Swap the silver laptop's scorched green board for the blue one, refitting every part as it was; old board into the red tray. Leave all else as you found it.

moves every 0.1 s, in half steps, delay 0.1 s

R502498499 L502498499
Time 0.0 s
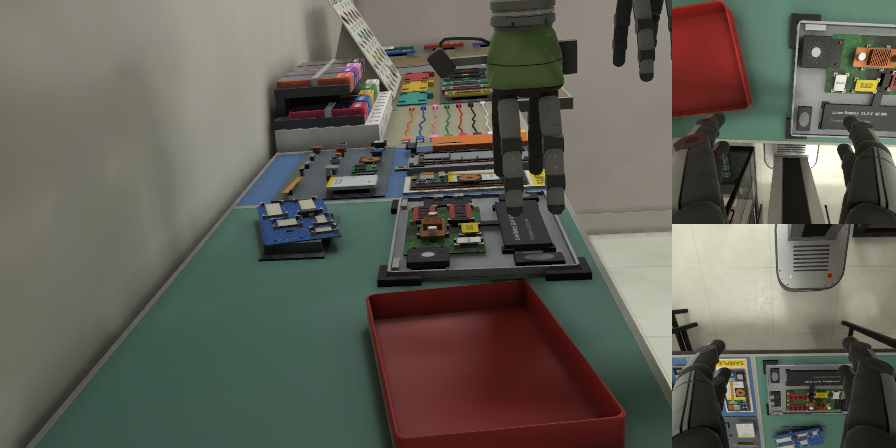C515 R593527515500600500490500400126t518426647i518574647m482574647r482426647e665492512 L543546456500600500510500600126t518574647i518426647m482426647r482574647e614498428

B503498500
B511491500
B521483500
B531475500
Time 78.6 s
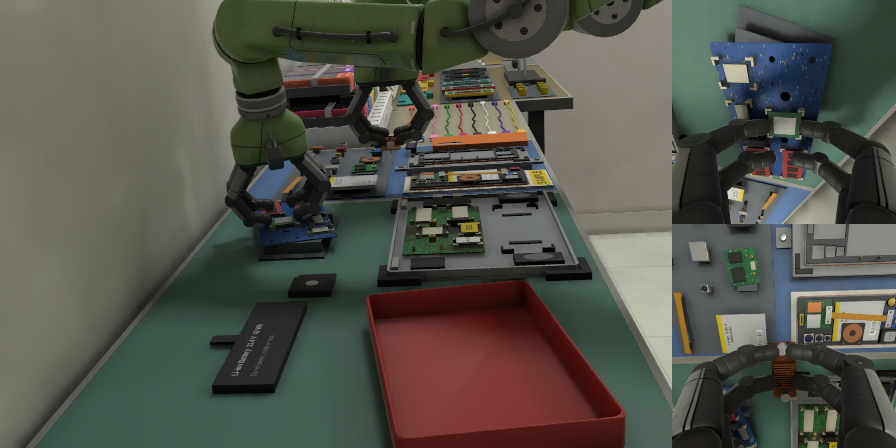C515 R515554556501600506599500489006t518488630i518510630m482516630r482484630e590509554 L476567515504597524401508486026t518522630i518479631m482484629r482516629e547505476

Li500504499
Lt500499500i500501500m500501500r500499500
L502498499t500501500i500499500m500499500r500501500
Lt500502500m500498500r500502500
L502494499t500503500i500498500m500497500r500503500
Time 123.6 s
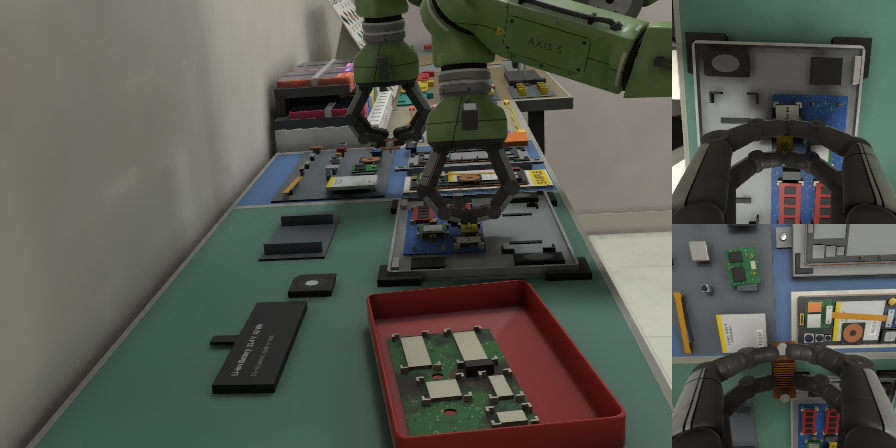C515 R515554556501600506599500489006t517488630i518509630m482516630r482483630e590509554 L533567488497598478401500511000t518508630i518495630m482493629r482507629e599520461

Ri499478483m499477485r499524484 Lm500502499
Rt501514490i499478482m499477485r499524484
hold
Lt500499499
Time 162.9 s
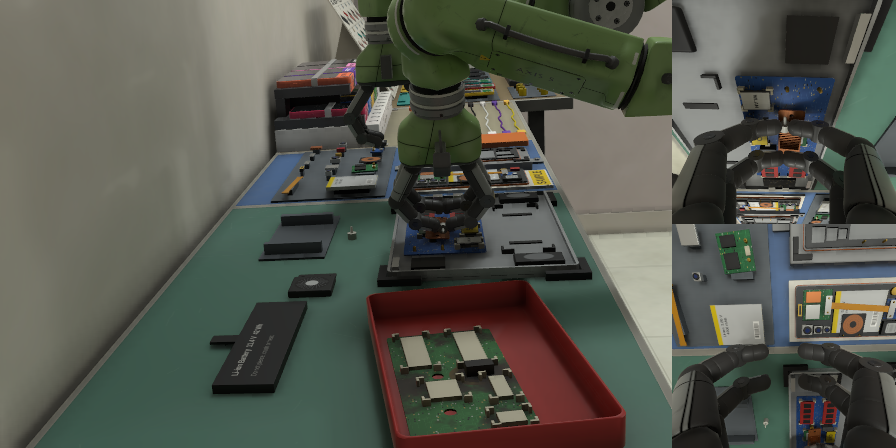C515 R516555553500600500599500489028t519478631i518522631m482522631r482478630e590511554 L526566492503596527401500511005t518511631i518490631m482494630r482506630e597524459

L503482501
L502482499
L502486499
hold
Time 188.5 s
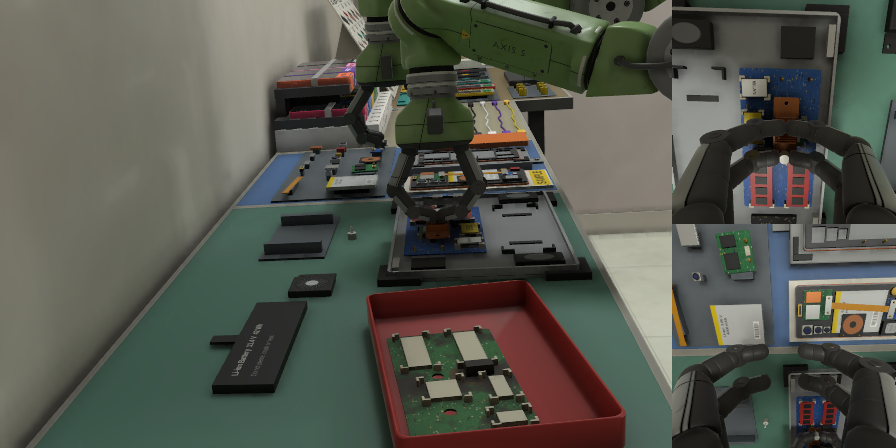C515 R516555553500600500599500489028t519478631i518522631m482522631r482478630e590511554 L525567496498598483401500511000t518508630i518495630m482489630r482512631e591519466

L502500504486500502500
L503502501489500500500
L502502499494500501500
hold
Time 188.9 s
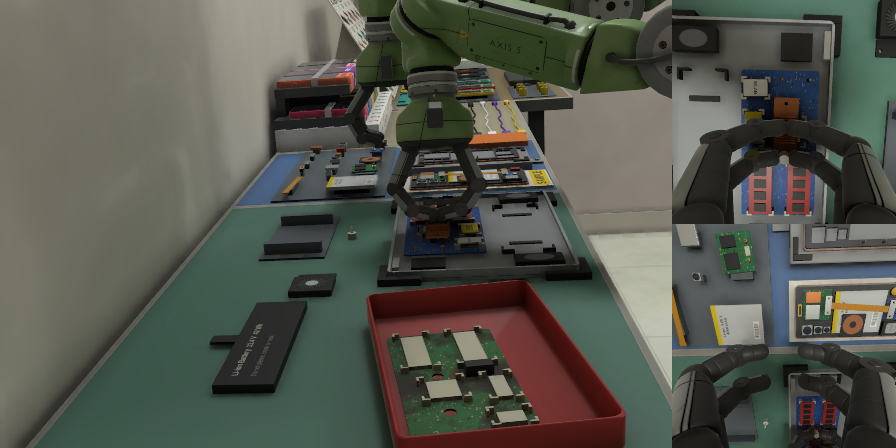C515 R516555553500600500599500489028t519478631i518522631m482522631r482478630e590511554 L525568496497596473401500511000t518508630i518495630m482489630r482512630e589518469

hold
L502500499
L502498499
L501498497
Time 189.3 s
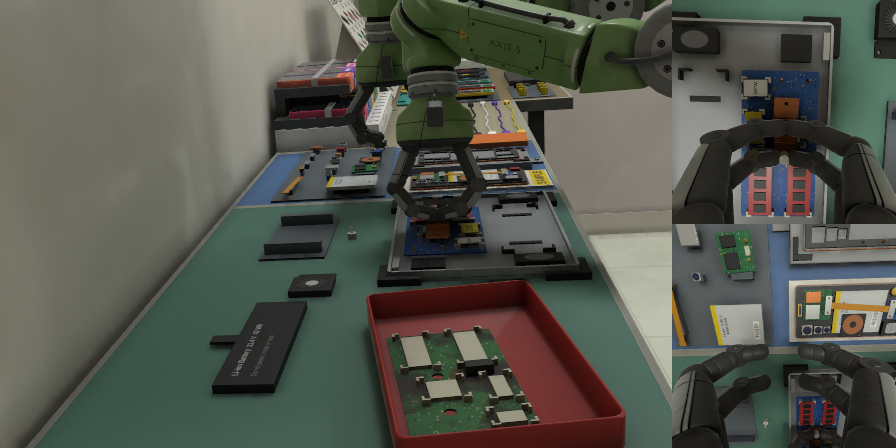C515 R516555553500600500599500489028t519478631i518522631m482522631r482478630e590511554 L525567496497596472401500511000t518508630i518495630m482489630r482512630e589518469

L502498495
L502500495
L502500495
hold
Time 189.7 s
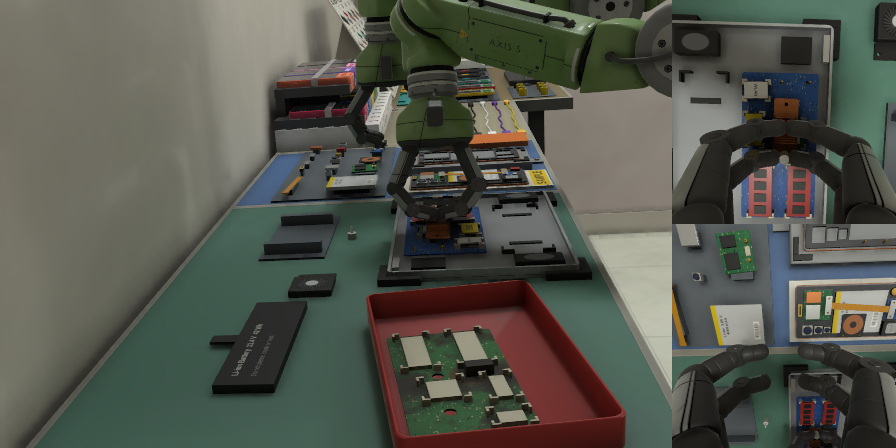C515 R515555553500600500599500489028t519478631i518522631m482522631r482478630e590511554 L525567495497596472401500511000t518508630i518495630m482489630r482512630e589518469

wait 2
Lt500500499i500501500m500502499r500498499
L502502499t500504500i500495500m500499499r500501499
Lt500508501i500490500m500495500r500504500
L502500499t500508501i500489501m500494501r500505501
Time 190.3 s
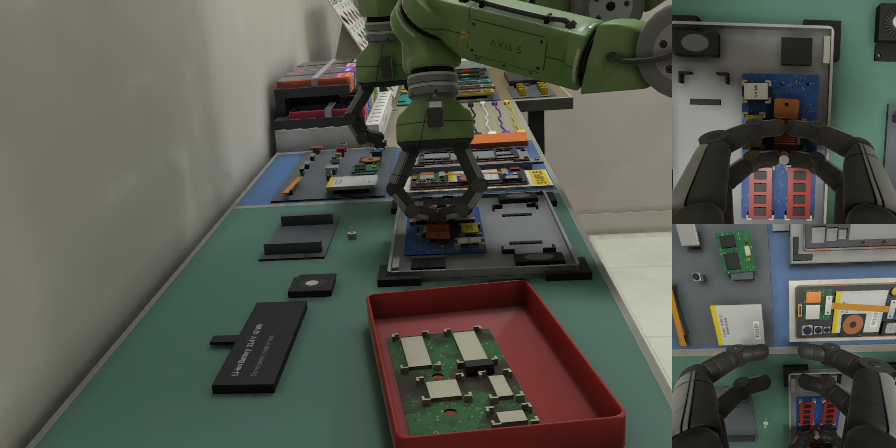C515 R516555553500600500599500489028t519478631i518522631m482522631r482478630e590511554 L525568495497596472401500511002t518510630i518493630m482488630r482513630e589518469

Lm500494501r500505501
Lm500493501r500505501
Lt500501500i500498500r500504501
hold
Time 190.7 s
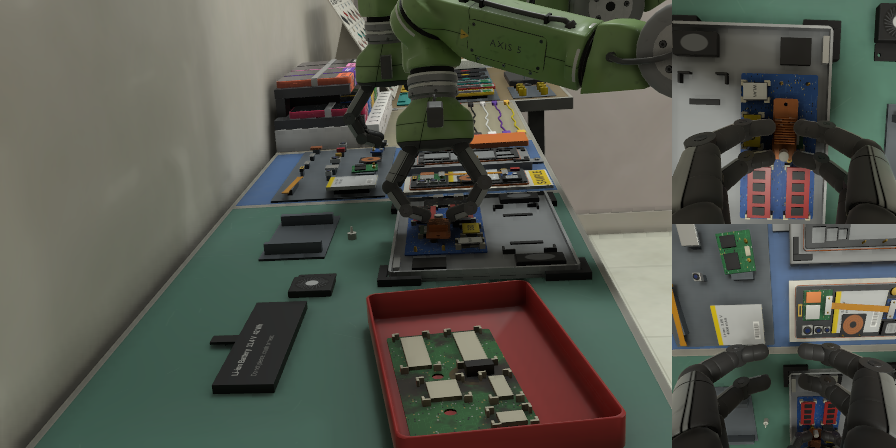C515 R516555553500600500599500489028t519478631i518522631m482522631r482478630e590511554 L525567495497596472401500511018t518517631i518483631m482483630r482517630e589518469

L502496499m500497502
L502486499r500502502
L500476500m500500501r500500501
L500468500m500502499r500498500
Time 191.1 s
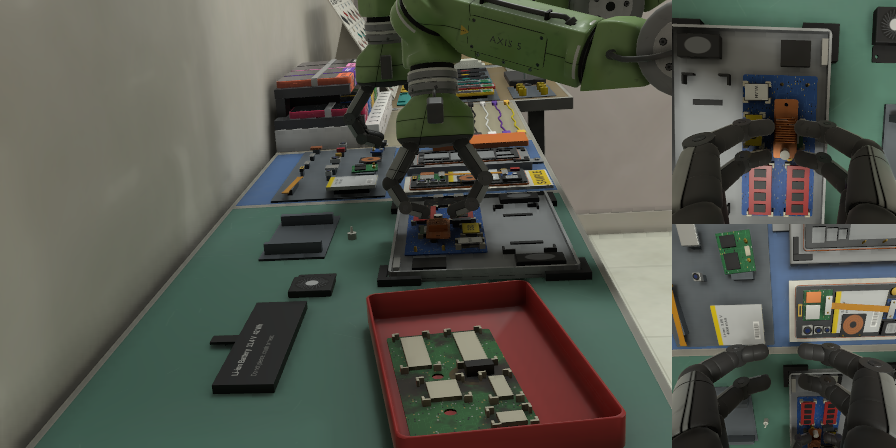C515 R515555553500600500599500489028t519478631i518522631m482522631r482478630e590511554 L525566495497596472401500511019t518517631i518483631m482480632r482520631e589517469

L502474499m500503499
hold
hold
L500498500
hold
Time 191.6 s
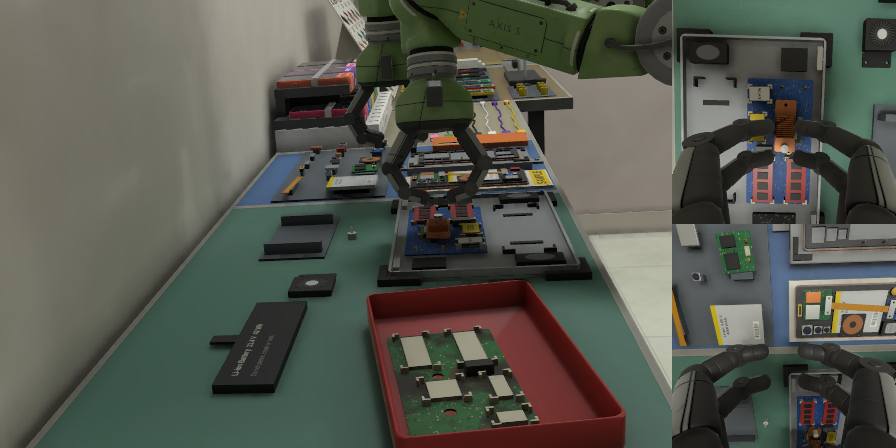C515 R516555553500600500599500489028t519478631i518522631m482522631r482478630e590511554 L525562495497596472401500511019t518517631i518483631m482482631r482518631e589515469

L500498500498502501500
L500498500499506503500
L494498502496512506500
L489500505493520509500
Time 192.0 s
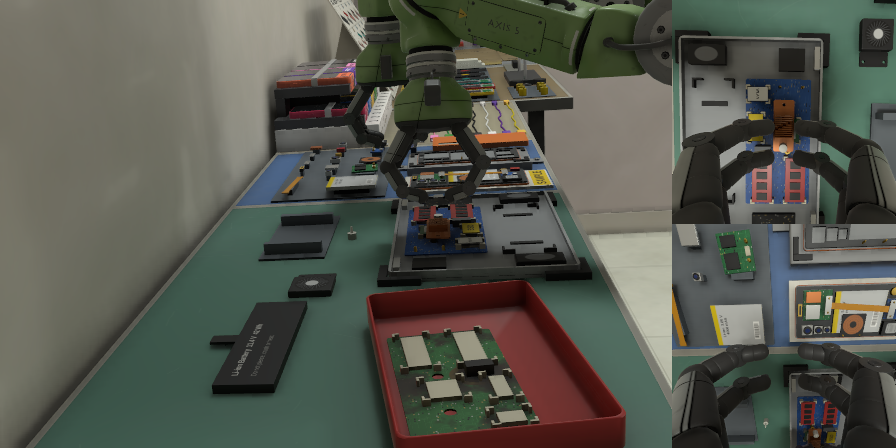C515 R515555553500600500599500489028t519478631i518522631m482522631r482478630e590511554 L525561495496596471401499513019t518517631i518483631m482482631r482518631e589515469

L483498507491526510500
L483500507490530513500
L482498508489534516500
L482498508489534516500
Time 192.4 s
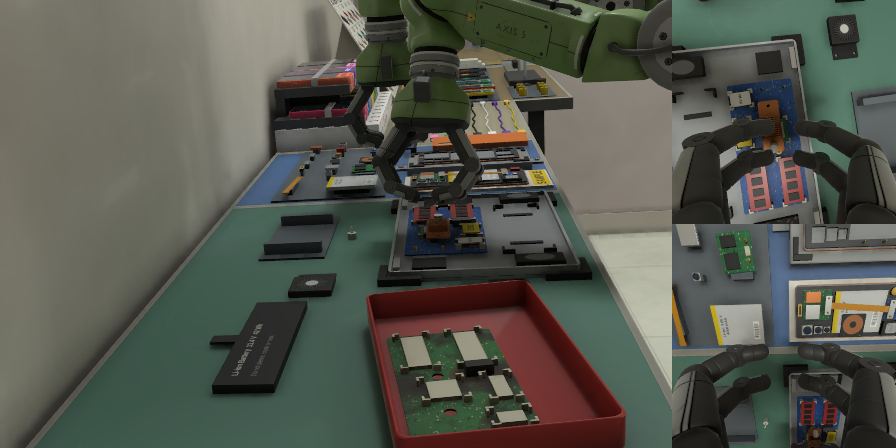C515 R515555553500600500599500489028t519478631i518522631m482522631r482478630e590511554 L521561496483593467405493531019t518517631i518483631m482482631r482518631e591517469

L480498509488534514500
L480500509488534514500
L481500506489534516500
L481500506489534516500
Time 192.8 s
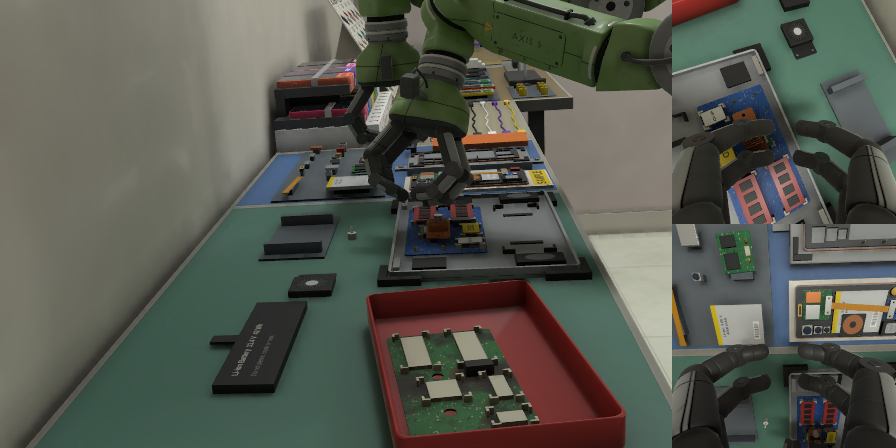C515 R516555553500600500599500489028t519478631i518522631m482522631r482478630e590511554 L515561498465587466417488555019t518517631i518483631m482482631r482518631e594519468

L482500508489534516500
L479498507489532516500
L481500506489534516500
L479498507489534516500
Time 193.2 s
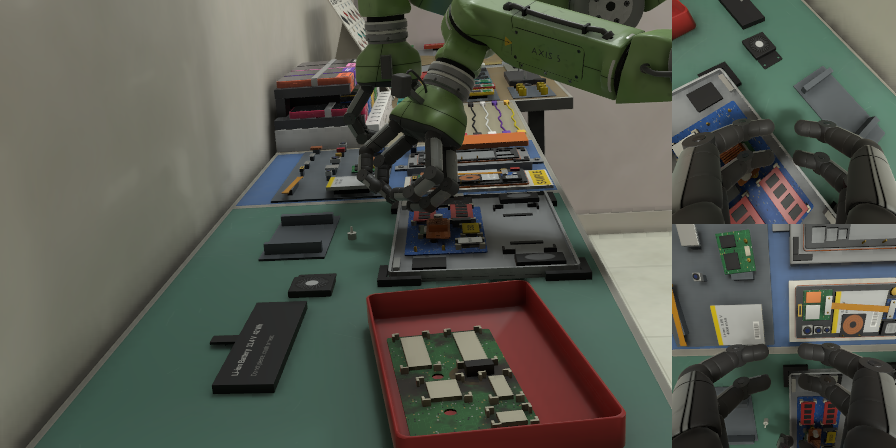C515 R516555553500600500599500489028t519478631i518522631m482522631r482478630e590511554 L510561500448580470435485574019t518517631i518483631m482482631r482518631e598522465

L481500506488534514500
L481500506488534514500
L481500506489534516500
L478498505491534515500
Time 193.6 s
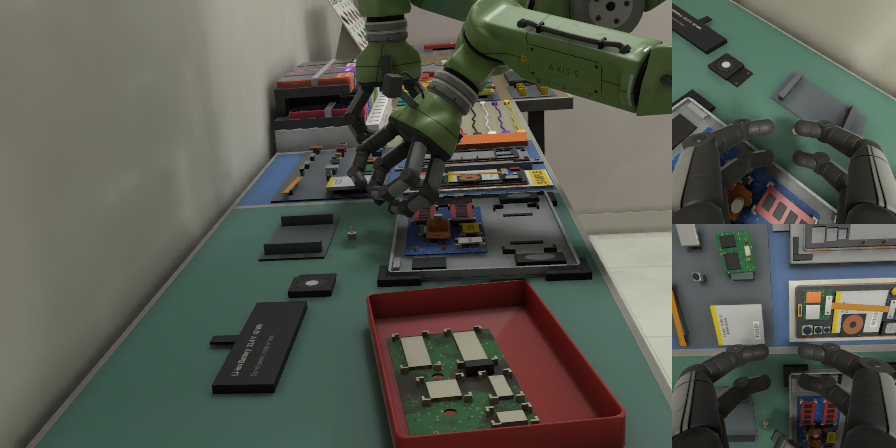C515 R516555553500600500599500489028t519478631i518522631m482522631r482478630e590511554 L505561502433571479458487590019t518517631i518483631m482482631r482518631e602524462

L476498506489534516500
L475500507489532516500
L476502506489534516500
L478502505489534516500
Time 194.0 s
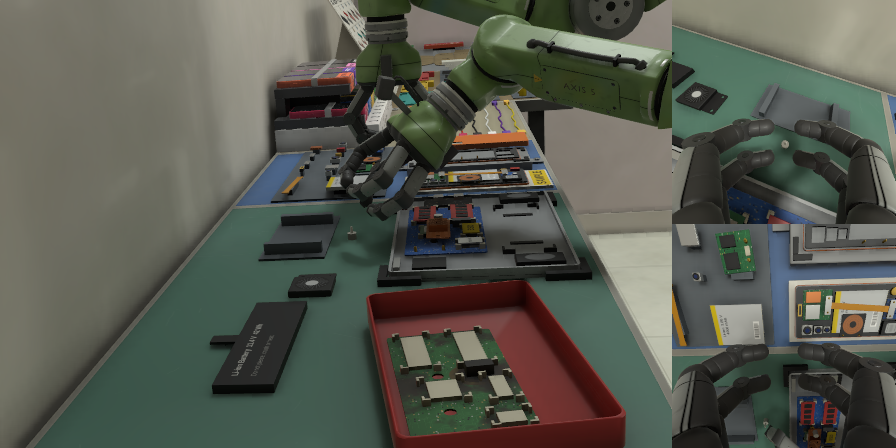C515 R516555553500600500599500489028t519478631i518522631m482522631r482478630e590511554 L499561504422563491482491598019t518517631i518483631m482482631r482518631e605525458

L484504503490530513500
L490504502491526510500
L494504501495520509500
L496506500498512505500
